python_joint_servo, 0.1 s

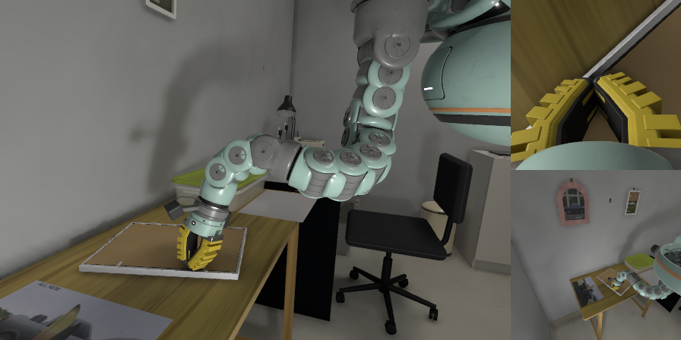R joints -16 3 -29 26 -51 -30 -72, 567 212 34, 28 18 -94, 94 -27 23, 0. Torso joints 567. Camera 284 684 327, 31 -93 -20, -95 -32 3
arm.servo_j([-0.273, 0.060, -0.503, 0.461, -0.892, -0.532, -1.257])
arm.gripper.move(0.000)
torso.move(0.567)

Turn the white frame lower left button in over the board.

arm.servo_j([-0.283, 0.051, -0.512, 0.465, -0.933, -0.520, -1.037])
